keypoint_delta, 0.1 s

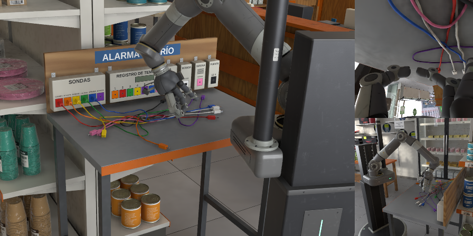R 51 638 1690, 50 86 -9, 22 -3 97, 11, tips 0 -19 157, 30 123 158, 0 15 158, -30 120 161. Camera 687, 2 36 93, 100 -4 0

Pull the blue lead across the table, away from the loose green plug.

R504525497502500511498501491t500501500i500501499m500498500r500504496
